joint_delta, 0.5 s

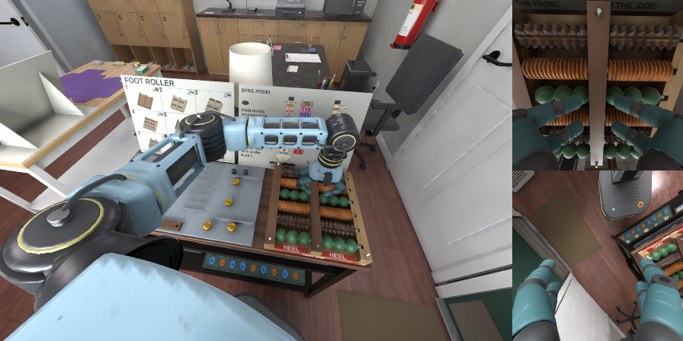R joints 122 84 -91 132 114 -110 -29, 316 -302 263, 0 0 -100, 16 99 0, 112, tips 19 -66 131, 19 66 131, -19 66 131, -19 -66 131. L joints 78 24 -81 88 -101 93 -3, 495 63 80, 0 0 -100, 41 -91 0, 34, tips 19 26 110, 19 -25 110, -19 -25 110, -19 25 110. Torso joints 612. Base. Head 33 49. Camera 119 42 549, 55 36 -75, 55 -84 0

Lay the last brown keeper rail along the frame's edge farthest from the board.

L542496528502537549504501t500500500i500499500m500500500r500500500 B500500500
